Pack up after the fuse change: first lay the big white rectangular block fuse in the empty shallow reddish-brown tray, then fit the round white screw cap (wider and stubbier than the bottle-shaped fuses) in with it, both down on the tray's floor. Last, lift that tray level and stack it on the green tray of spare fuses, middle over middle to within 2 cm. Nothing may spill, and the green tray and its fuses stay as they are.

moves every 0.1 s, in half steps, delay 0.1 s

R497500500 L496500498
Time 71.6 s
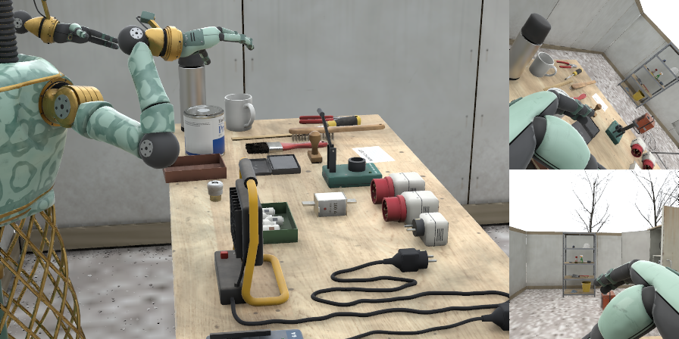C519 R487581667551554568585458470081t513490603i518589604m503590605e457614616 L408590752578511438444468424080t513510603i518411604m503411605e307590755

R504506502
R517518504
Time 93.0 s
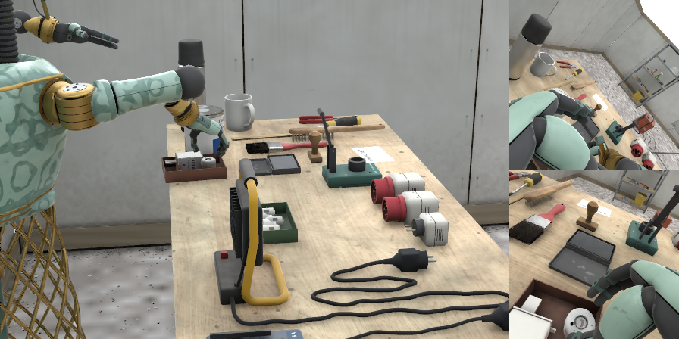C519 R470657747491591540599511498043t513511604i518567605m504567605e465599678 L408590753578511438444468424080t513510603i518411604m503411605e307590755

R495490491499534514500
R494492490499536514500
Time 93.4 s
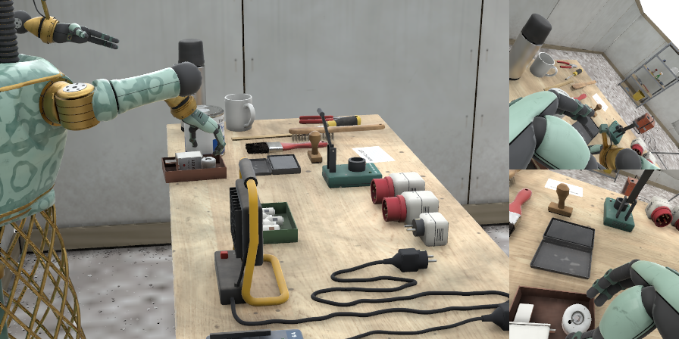C519 R469655746492591541593521471043t513511604i518567605m504567605e463598681 L408590753578511438444468424080t513510603i518411604m503411605e307590755

R492500488498534513500
R494502487498536513500
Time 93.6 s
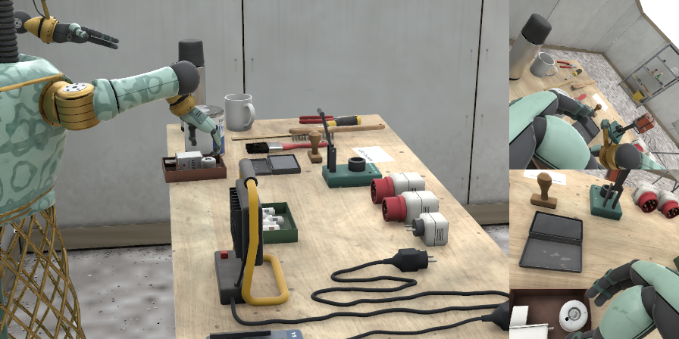C519 R468655745493591541587525459043t513511604i518567605m504567605e462598683 L408590753578511438444468424080t513510603i518411604m503411605e307590755

R492502485499536514500e492512515
R491504487499534514500e492514515
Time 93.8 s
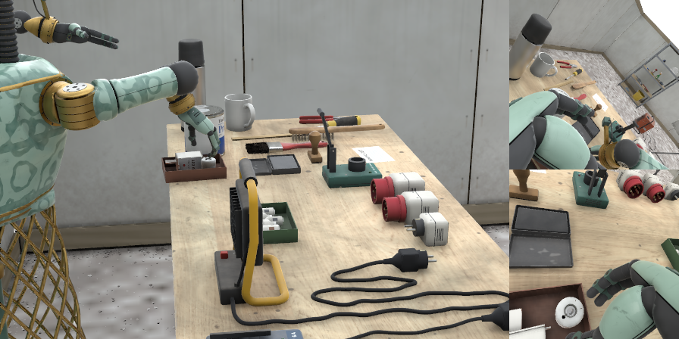C519 R467655744494591541579529447043t513511604i518567605m504567605e461598685 L408590753578511438444468424080t513510603i518411604m503411605e307590755

R492506488496534514500e489514518
R492504488496534514500
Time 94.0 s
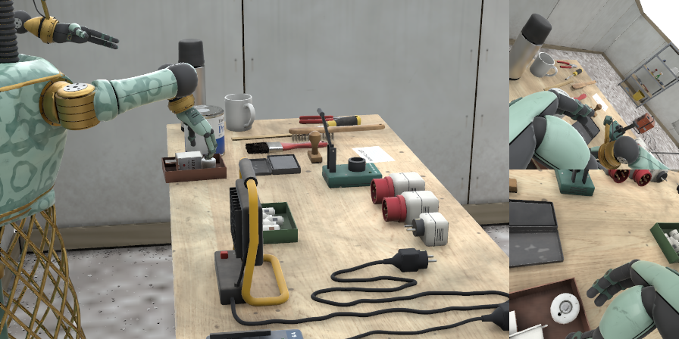C519 R466656743494591541570533436043t513511604i518567605m504567605e461600686 L408590753578511438444468424080t513510603i518411604m503411605e307590755

R492506488498534513500
R494506490499536514500
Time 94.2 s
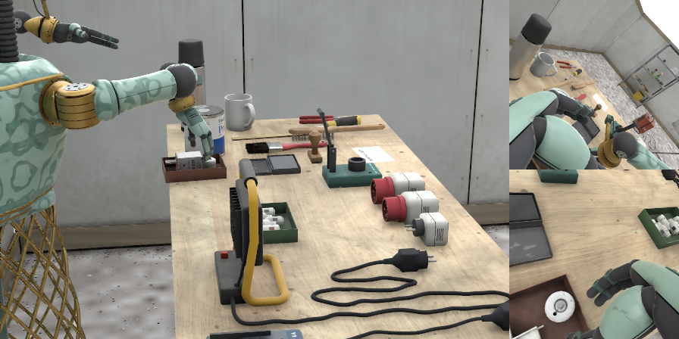C519 R465656742495591541559536427043t513511604i518567605m504567605e460601687 L408590753578511438444468424080t513510603i518411604m503411605e307590755

R492506488499536514500
R492506488498534513500
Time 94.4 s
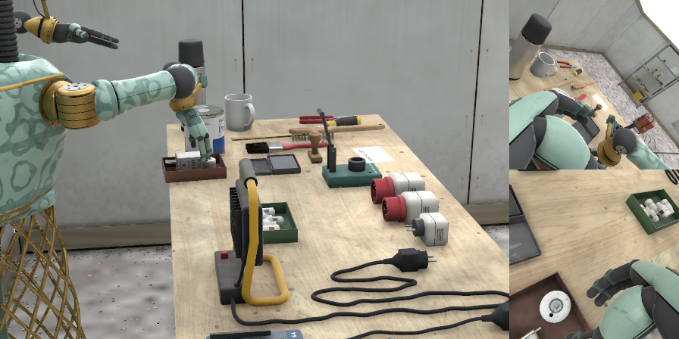C519 R465657742496591541546538420043t513511604i518567605m504567605e459601688 L408590753578511438444468424080t513510603i518411604m503411605e307590755

R494506487498532513500
R491508484498530513500
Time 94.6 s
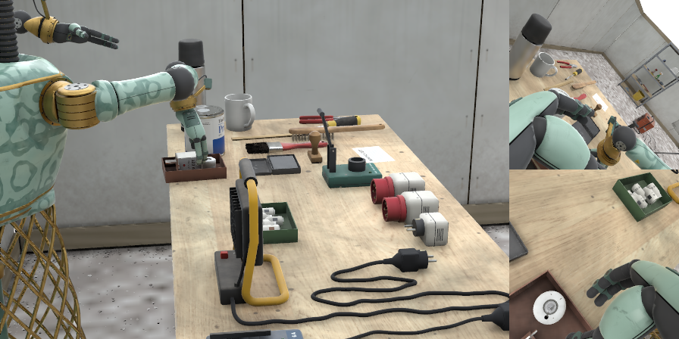C519 R464658741497591540533539414043t513511604i518567605m504567605e459602689 L408590753578511438444468424080t513510603i518411604m503411605e307590755

R491506487499522508500
hold
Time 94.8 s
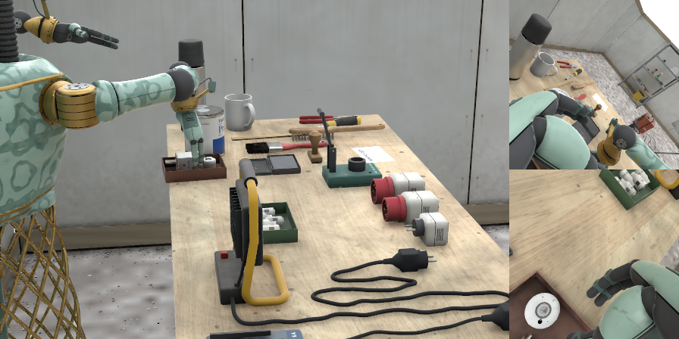C519 R463659739497591540522540411043t513511604i518567605m504567605e459603689 L408590753578511438444468424080t513510603i518411604m503411605e307590755

R499500496498502501500
hold
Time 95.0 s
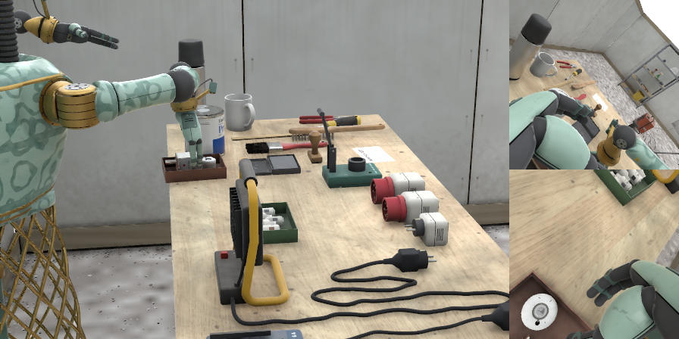C519 R463659739497591540520540410043t513511604i518567605m504567605e459603689 L408590753578511438444468424080t513510603i518411604m503411605e307590755

hold
R500500494
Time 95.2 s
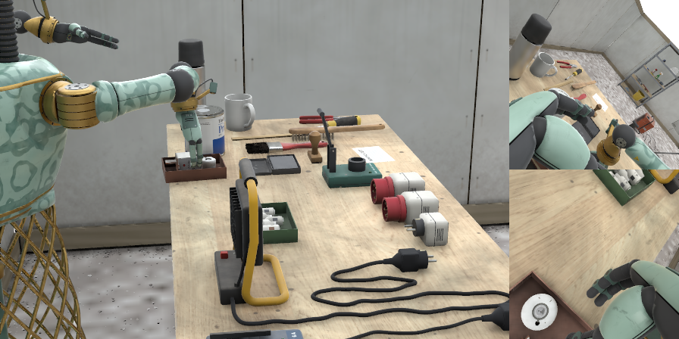C519 R462659739497592540519539410043t513511604i518567605m504567605e458603689 L408590753578511438444468424080t513510603i518411604m503411605e307590755

R500508494t500509500i500491500m500491500
R500520494t500503500i499498500m500499500
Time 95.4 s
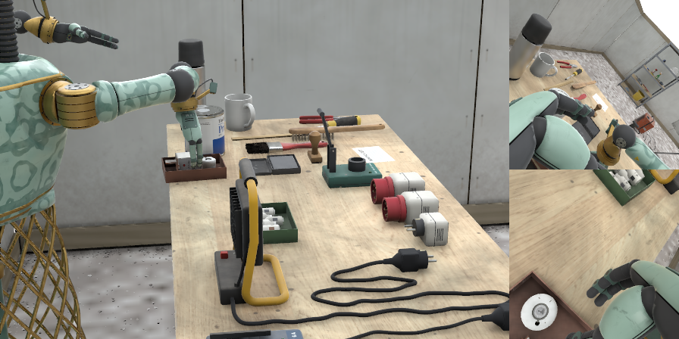C519 R463659739497592540519540410043t513512604i518567605m504567605e458603689 L408590753578511438444468424080t513510603i518411604m503411605e307590755

R499532496502498499500t500508499i499496499m500498499
R499540496t500504500i500494500m500495500
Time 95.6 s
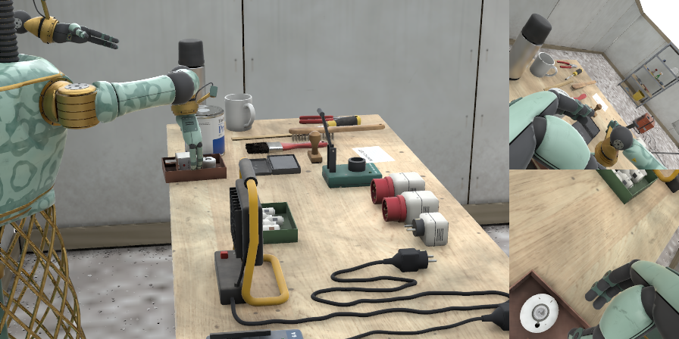C519 R463662739497592540519540410035t513516604i518563606m504563605e458604689 L408590753578511438444468424080t513510603i518411604m503411605e307590755

R499540496i500495500m500495500
R499530496t500503500i500496500m500495500
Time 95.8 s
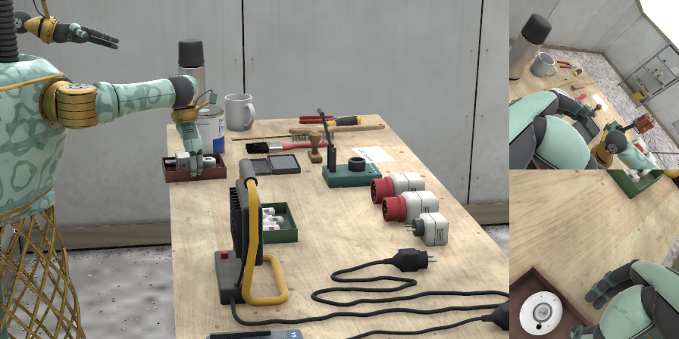C519 R463667739497592540520540410028t513519604i518559605m504561605e458607689 L408590753578511438444468424080t513510603i518411604m503411605e307590755

R499518496t500501500i500499500m500498500
R499508496t500504499i500496499
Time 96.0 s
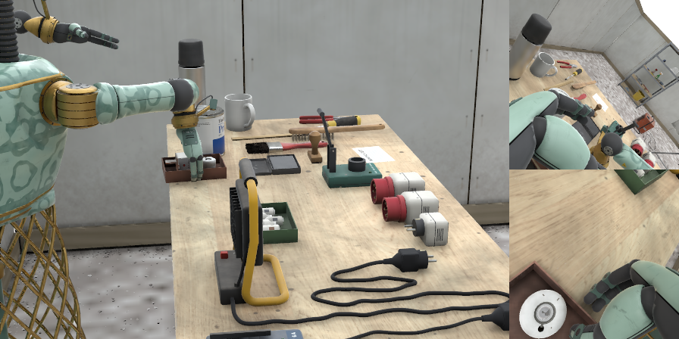C519 R462670739497592540520540411025t513521604i518558605m504558605e458608689 L408590753578511438444468424080t513510603i518411604m503411605e307590755

Rt500502500i500498500m500498500
Rt500503500i500498500
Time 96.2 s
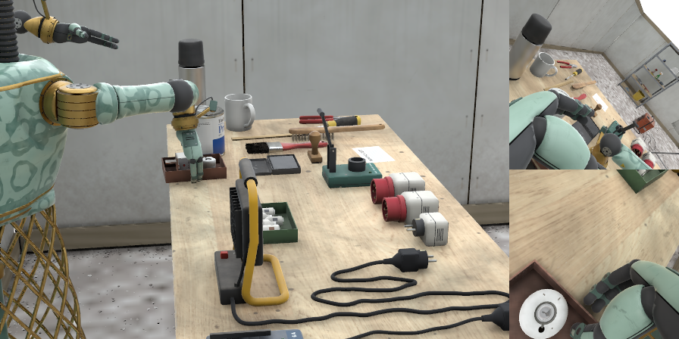C519 R462670739497592540520540411022t513522604i518556605m504558605e458609690 L408590753578511438444468424080t513510603i518411604m503411605e307590755

Rt500507499i500496499m500497499
Rt500501500i500499500m500499500
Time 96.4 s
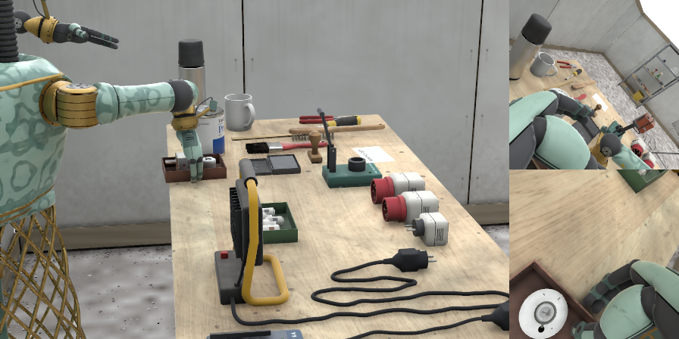C519 R462670739497592540520540411019t513524604i518555605m504556605e458609690 L408590753578511438444468424080t513510603i518411604m503411605e307590755

R500500494t499498500i500502500
R502500493
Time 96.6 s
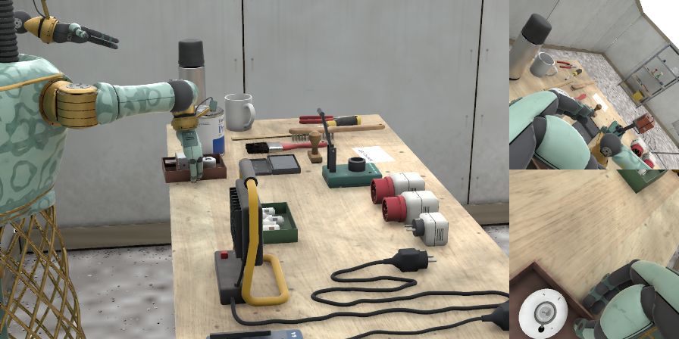C519 R462670739497592540520540411016t513526604i518553605m504555605e458609690 L408590753578511438444468424080t513510603i518411604m503411605e307590755

hold
hold
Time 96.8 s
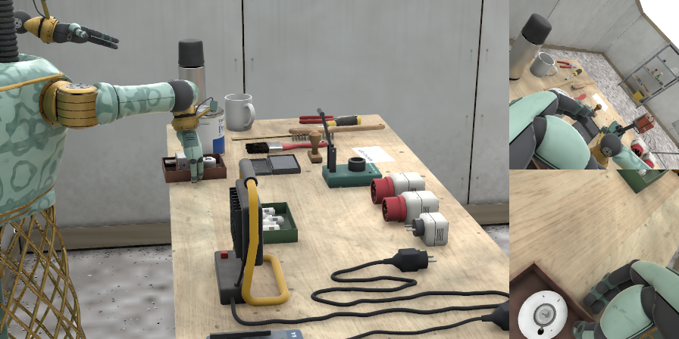C519 R463670739497592540520540411020t513523604i518556605m504555605e458609689 L408590753578511438444468424080t513510603i518411604m503411605e307590755

hold
Rt500504500i500497500m500495500
hold
Ri500497500m500495500
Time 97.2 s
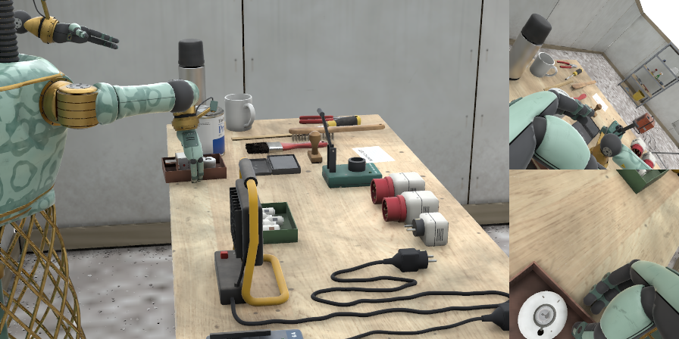C519 R463670739497592540520540411019t512524604i518555605m504554605e458609689 L408590753578511438444468424080t513510603i518411604m503411605e307590755

Rt500503500i500496500m500495500
Rt500503500m500495500
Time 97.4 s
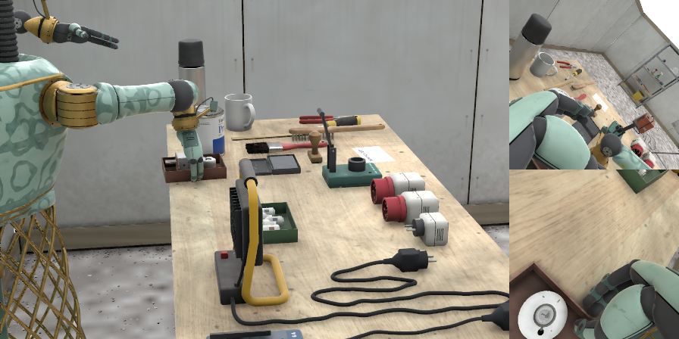C519 R463670739497592540520540411013t513526604i518553605m504551605e458609689 L408590753578511438444468424080t513510603i518411604m503411605e307590755

Ri500496501m500495500
Rt500503501i500496501m500495500
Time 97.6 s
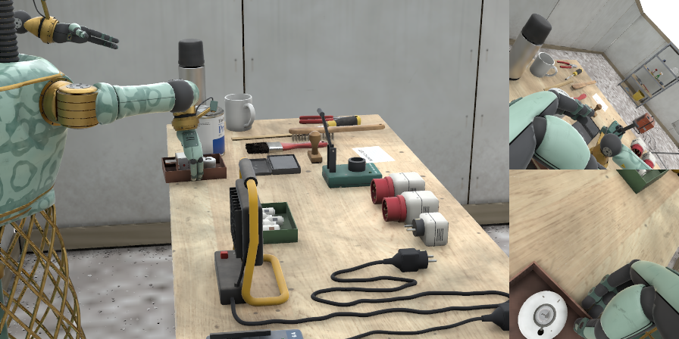C519 R463670739497592540520540411009t513528604i518551605m504548605e458609689 L408590753578511438444468424080t513510603i518411604m503411605e307590755

Rt500503501i500495500m500496500
Rt500504500i500493499m500499499
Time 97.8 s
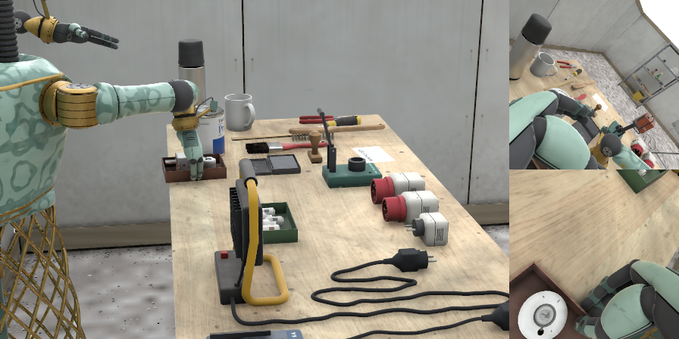C519 R463670739497592540520540411005t513529604i518549606m504545606e458609689 L408590753578511438444468424080t513510603i518411604m503411605e307590755

Rt500502499i500496499m500499499
R499500496t502516494i499490496m500494497
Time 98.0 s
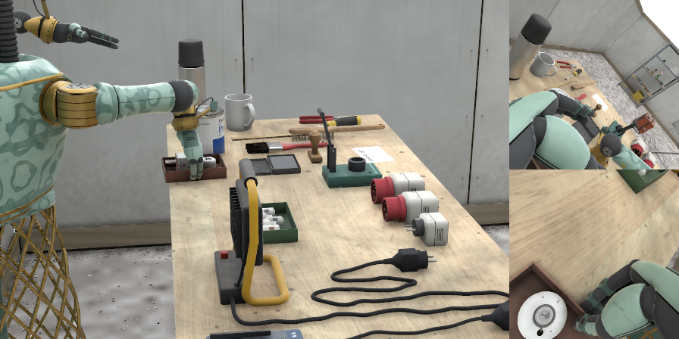C519 R463670739497592540520540411002t513530605i518545606m504544606e458609689 L408590753578511438444468424080t513510603i518411604m503411605e307590755

Rt504529485i498482490m500489494
Rt505536478i498477486m501486492
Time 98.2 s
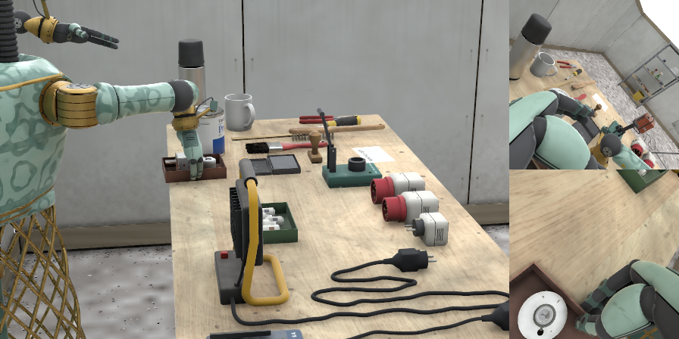C519 R463670739497592540520540411000t513531604i517544605m504544605e458609689 L408590753578511438444468424080t513510603i518411604m503411605e307590755

hold
Rm503486492
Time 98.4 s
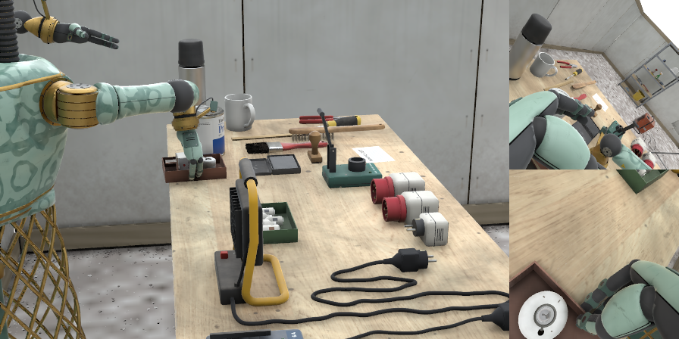C519 R463670739497592540520539410000t513532604i518542604m501543605e458609689 L408590753578511438444468424080t513510603i518411604m503411605e307590755

hold
hold
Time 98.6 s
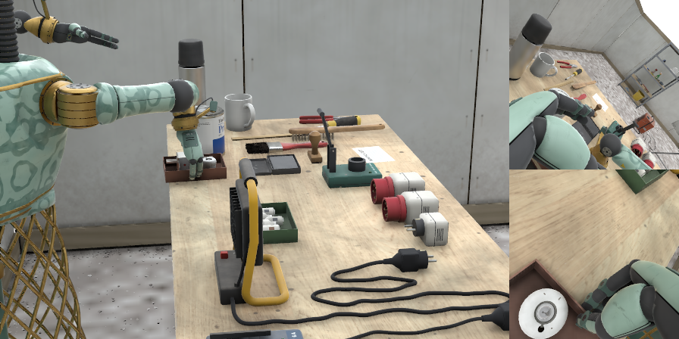C519 R463670739497592539520539410000t513533604i518542604m503543605e458609689 L408590753578511438444468424080t513510603i518411604m503411605e307590755

hold
R499492496
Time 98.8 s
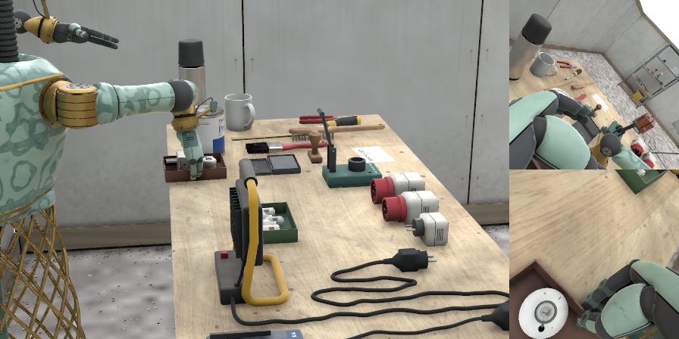C519 R463670739497592539520539410000t513533604i518542604m504543605e458609689 L408590753578511438444468424080t513510603i518411604m503411605e307590755

R499482496
R500470494
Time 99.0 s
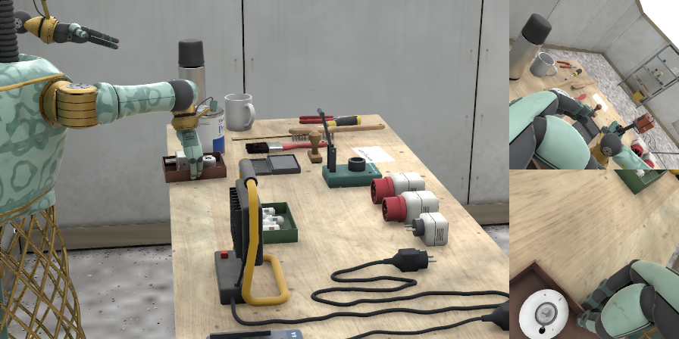C519 R463669739497592539520539410000t513533604i518542604m504543605e458609689 L408590753578511438444468424080t513510603i518411604m503411605e307590755

R500458494503502500500
R501446489503508500500
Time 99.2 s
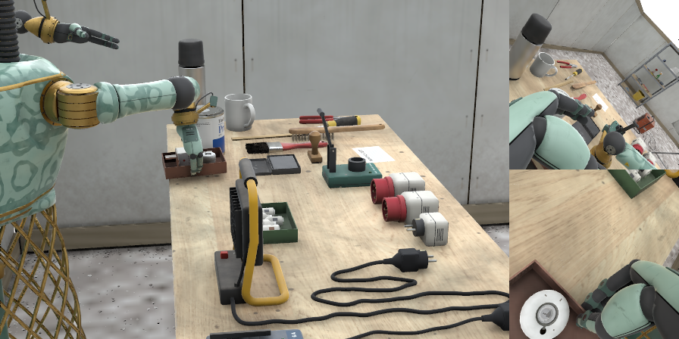C519 R463666739497592539520539410000t513533604i518542604m504543605e458607689 L408590753578511438444468424080t513510603i518411604m503411605e307590755

R504440478503516500500
R509448468503522500500
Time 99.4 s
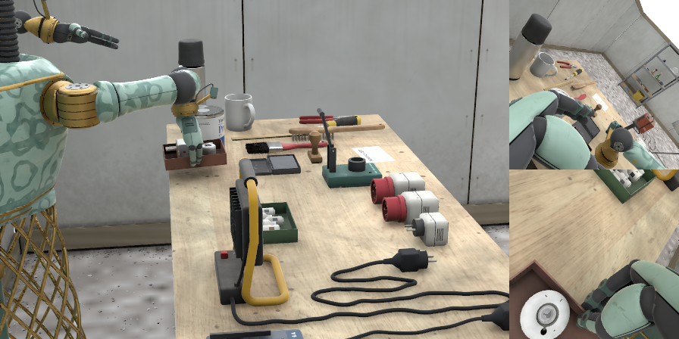C519 R463660738499592539516539409000t513533604i518542604m504543605e459604688 L408590753578511438444468424080t513510603i518411604m503411605e306590755

R512464460503526500500
R514480456501528502500
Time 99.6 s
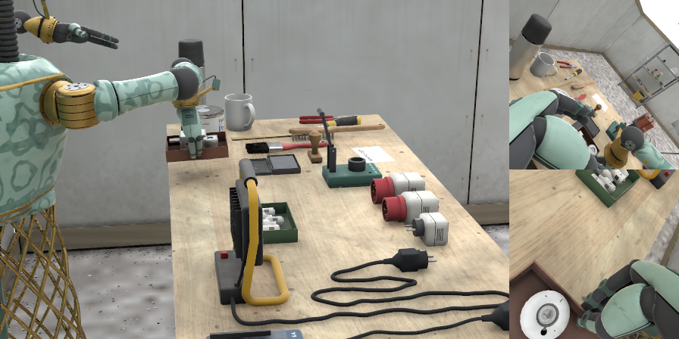C519 R464655734503592540508540409000t513533604i518542604m504543605e461601685 L408590753578511438443468424080t513510603i518411604m503411605e307590755

R514490453501528502500
R514498453503530500500
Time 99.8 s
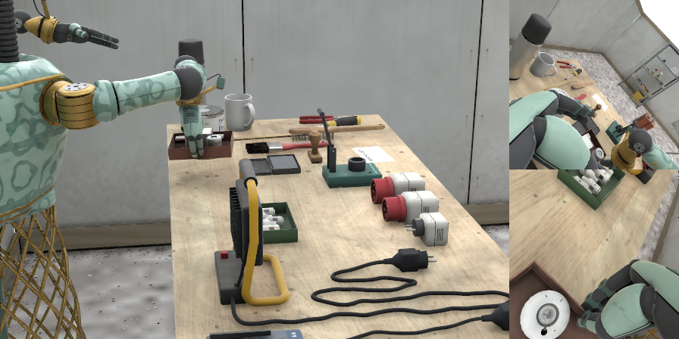C519 R466653729507592539498539408000t513533604i518542604m504543605e463600681 L408590753578511438443468424080t513510603i518411604m503411605e307590755

R514500453503530500500
R513500451500528500500
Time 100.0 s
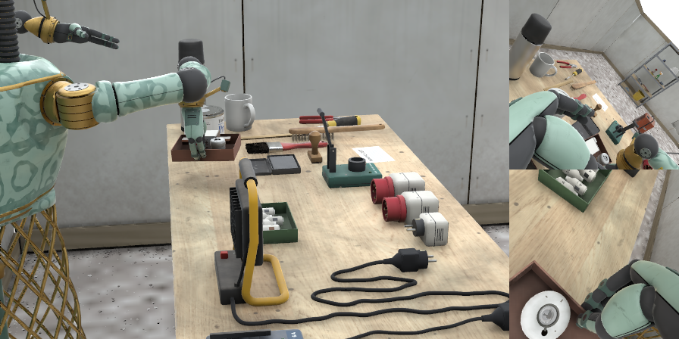C519 R468653724511591539487540409000t513533604i518542604m504543605e466600677 L408590753578511438444468424080t513510603i518411604m503411605e307590755

R513500451500528500500e514510464
R514500453503530500500
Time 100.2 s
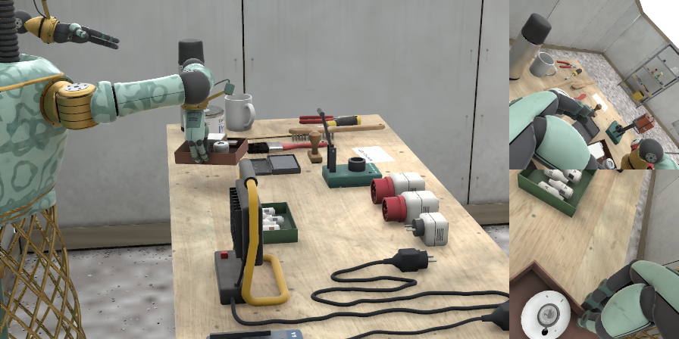C519 R470653719515592537478539411000t513533604i518542604m504543605e467600672 L408590753578511438444468424080t513510603i518411604m503411605e307590755

R514500453503530500500
R516500454500530500500
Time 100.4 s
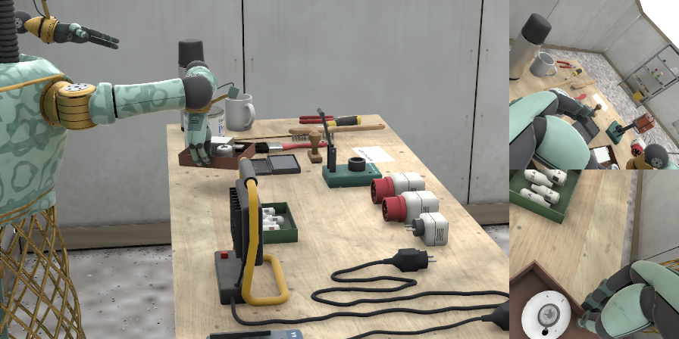C519 R472654714519592535467540414000t513533604i518542604m504543605e469601667 L408590753578511438444468424080t513510603i518411604m503411605e307591755

R514500456500528500500
R513500454502528499500i498480488m500485491
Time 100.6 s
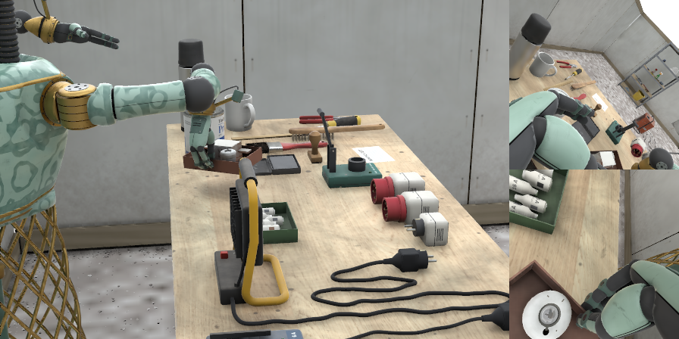C519 R474654709523592532457539418000t513533604i518542604m504543605e470601663 L408590753578511438444468424080t513510603i518411604m503411605e307591755

R513500454502530499500
R513500454502530499500
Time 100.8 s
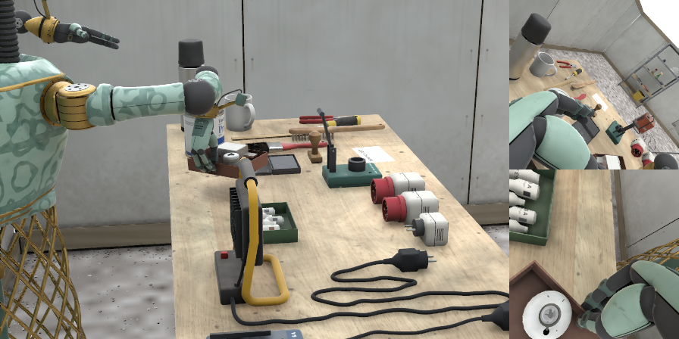C519 R476654704527592530449540424000t513533604i518542604m504543605e471602658 L408590753578511438444468424080t513510603i518411604m503411605e307590755

R513500454502528499500
R514500456502528499500
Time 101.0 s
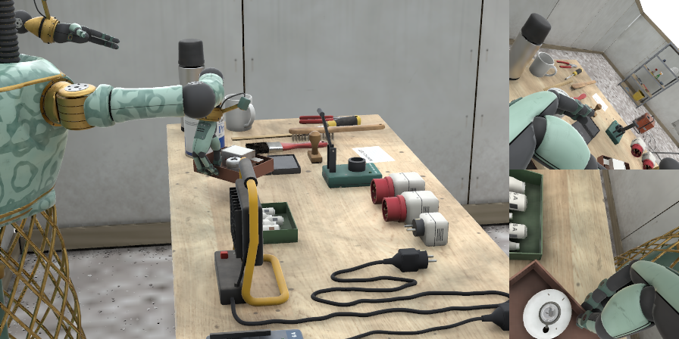C519 R477655699530592527440540430000t513533604i518542604m504543605e471602654 L408590753578511438444468424080t513510603i518411604m503411605e307590755

R514500456502530499500
R514500456500530497500
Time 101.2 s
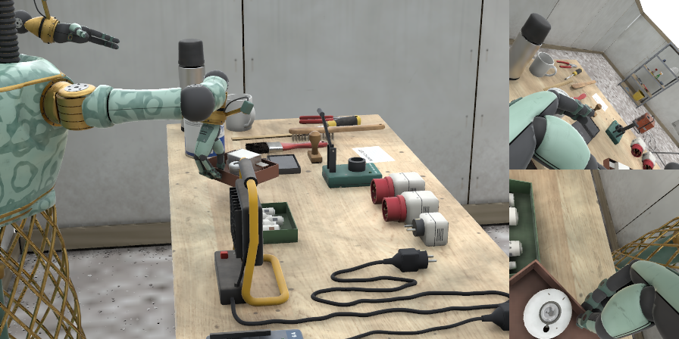C519 R479655694532592523433540437000t513533604i518542604m504543605e471602649 L408590753578511438444468424080t513510603i518411604m503411605e307590755

R514500456499528498500
R513498457500528500500
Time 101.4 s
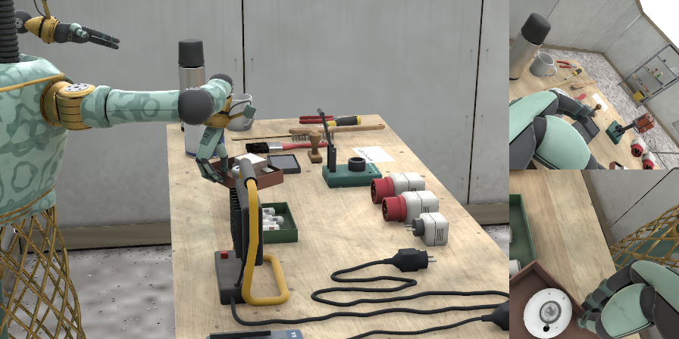C519 R481655689535592519426539445000t513533604i518542604m504543605e470602644 L408590753578511438444468424080t513510603i518411604m503411605e307590755

R513498457502530499500
R511498455500530497500
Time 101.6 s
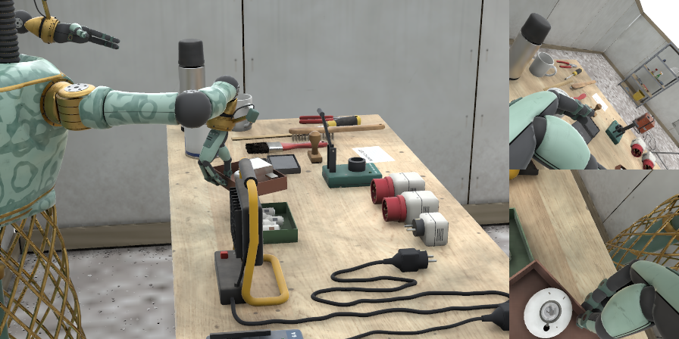C519 R483655684536592515420539454000t513533604i518542604m504543605e470603641 L408590753578511438444468424080t513510603i518411604m503411605e307590755

R511500455500528497500
R513500457500528497500
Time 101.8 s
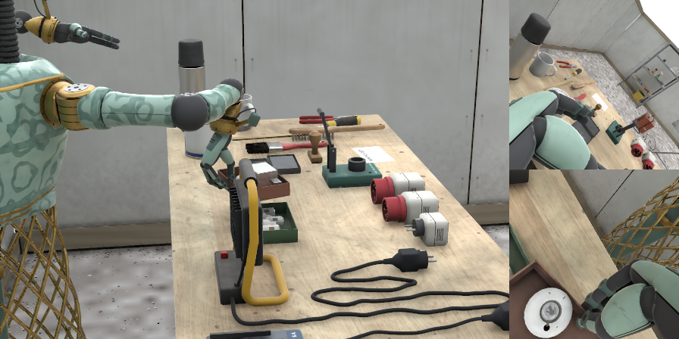C519 R485656679538592511415539463000t513533604i518542604m504543605e468603636 L408590752578511438444468424080t513510603i518411604m503411605e307590755

R514498456500530497500
R516498454500526497500
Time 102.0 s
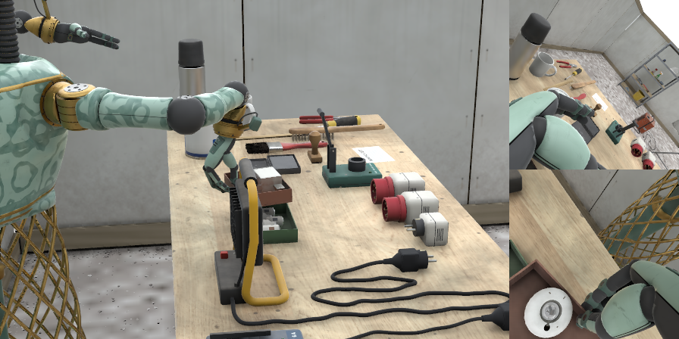C519 R487656674539592506412539473000t513533604i518542604m504543605e467603633 L408590752578511438444468424080t513510603i518411604m503411605e307590755

R514500453500522497500
R513500457500516497500
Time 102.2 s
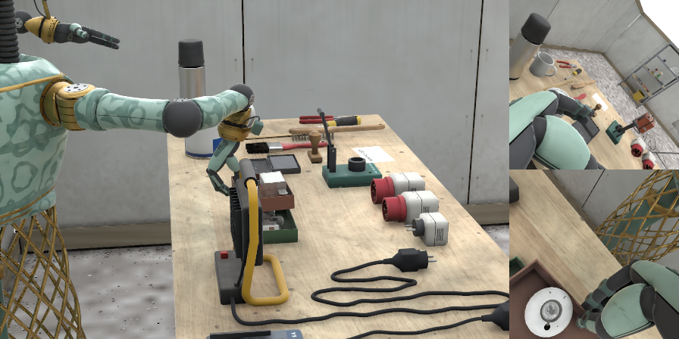C519 R489656668539592503410539482000t513533604i518542604m504543605e466604629 L408590752578511438444468424080t513510603i518411604m503411605e307590755

R508498466
R504498480499502498500
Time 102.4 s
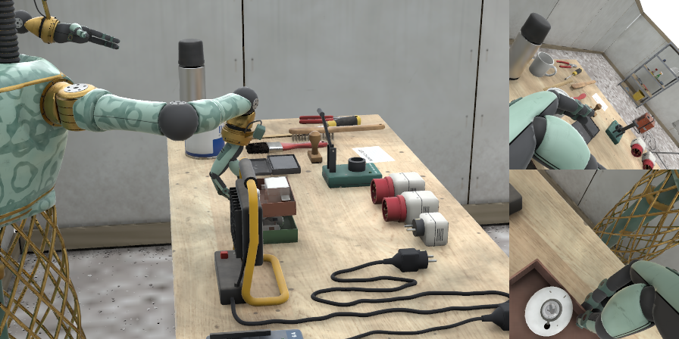C519 R491657664539592501409539487000t513533604i518542604m504543605e464604626 L408590752578511438444468424080t513510603i518411604m503411605e307591755

hold
R497496500500500497500
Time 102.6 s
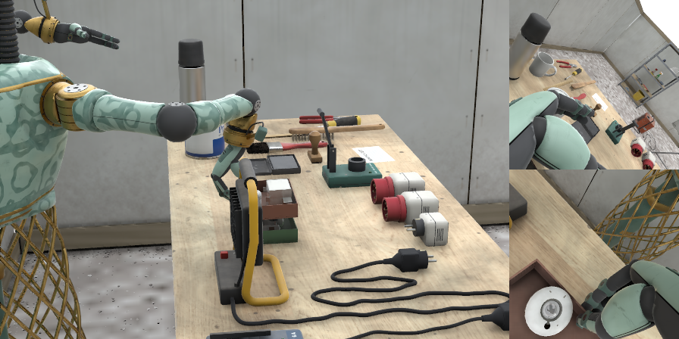C519 R491657662539592500409539487000t513533604i518542604m504543605e464604625 L408590752578511438444468424080t513510603i518411604m503411605e307591755

hold
hold
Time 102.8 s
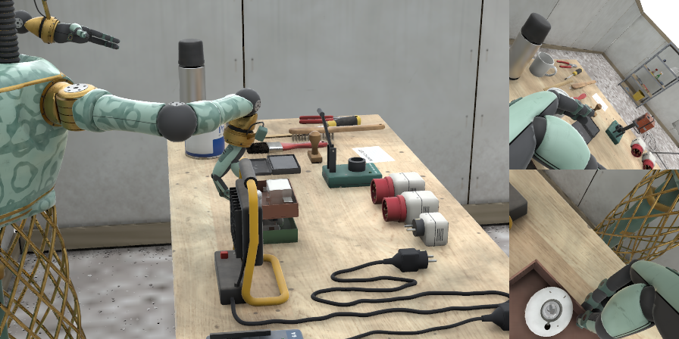C519 R491657662539592500409539487000t513533604i518542604m504543605e464604625 L408590753578511438444468424080t513510603i518411604m503411605e307591755

hold
hold
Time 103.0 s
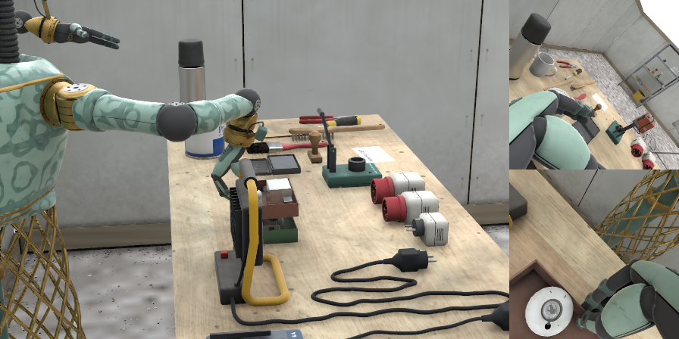C519 R491657662539592500409539487000t513533604i518542604m504543605e464604625 L408590753578511438444468424080t513510603i518411604m503411605e307591755

R494496502
hold
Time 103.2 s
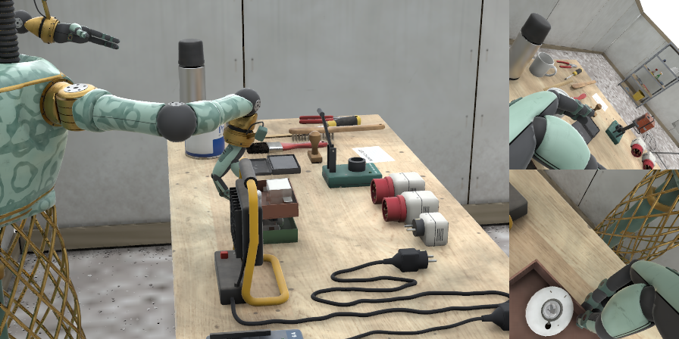C519 R491657662539592500409539487000t513533604i518542604m504543605e464604625 L408590752578511438444468424080t513510603i518411604m503411605e307591755

hold
hold
